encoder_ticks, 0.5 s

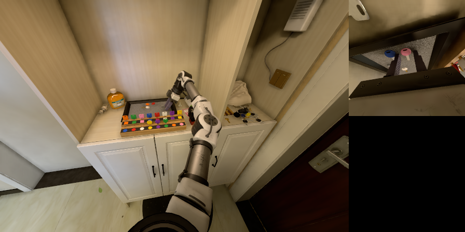R joints 39 92 -76 42 -69 96 102, 906 -105 25, 4 51 -86, -100 8 0, 34. Torso joints 687. Base. Head -12 38. Camera 254 -18 457, 77 -17 -61, -21 -98 0
2493,3095,1183,2530,1268,3136,3203,34,687,0,0,2048,1910,2480

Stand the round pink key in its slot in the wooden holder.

2494,3095,1183,2530,1268,3136,3203,0,687,0,0,2048,1909,2479
